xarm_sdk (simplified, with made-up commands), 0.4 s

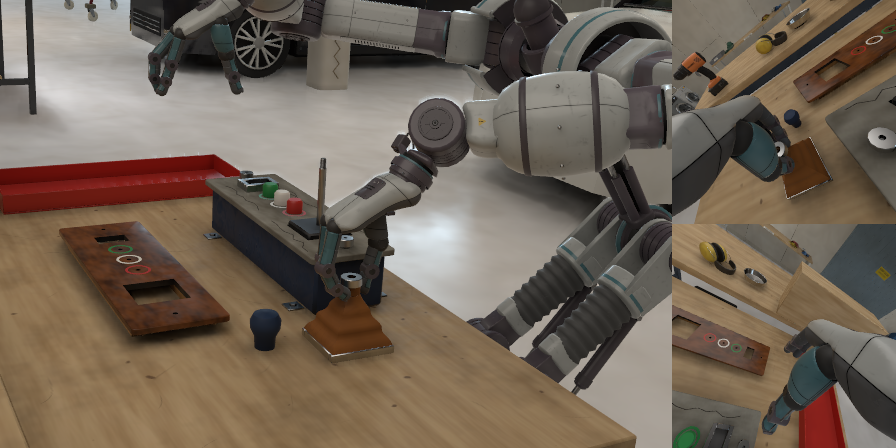R 813 -14 290, 0 0 -100, 100 1 0, 119, tips 21 -12 152, 30 126 155, 6 128 154. L 674 495 96, 1 1 -100, -98 -19 -1, 18, tips 22 -38 153, 30 -76 154, 5 -77 154. Base. Camera 1107 1713 606, -30 -90 -31, -95 30 6
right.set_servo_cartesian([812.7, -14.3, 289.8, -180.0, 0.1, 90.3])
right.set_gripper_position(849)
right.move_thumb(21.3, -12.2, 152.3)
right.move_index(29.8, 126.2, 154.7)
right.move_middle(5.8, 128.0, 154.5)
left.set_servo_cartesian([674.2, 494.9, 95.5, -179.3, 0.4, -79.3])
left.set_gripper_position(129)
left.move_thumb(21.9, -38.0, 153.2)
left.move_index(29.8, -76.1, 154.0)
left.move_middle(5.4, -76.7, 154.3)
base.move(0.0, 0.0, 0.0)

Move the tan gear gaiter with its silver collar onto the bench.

right.set_servo_cartesian([736.4, 10.3, 255.7, -180.2, 0.1, 95.0])
right.set_gripper_position(673)
right.move_thumb(21.4, 1.3, 152.6)
right.move_index(29.6, 115.7, 154.7)
right.move_middle(5.8, 116.7, 154.4)
left.set_servo_cartesian([674.0, 495.2, 96.6, -179.6, 0.2, -79.3])
left.set_gripper_position(155)
left.move_thumb(21.8, -35.8, 153.3)
left.move_index(29.8, -77.7, 154.2)
left.move_middle(5.2, -78.7, 154.4)
base.move(-0.1, 0.0, 0.0)
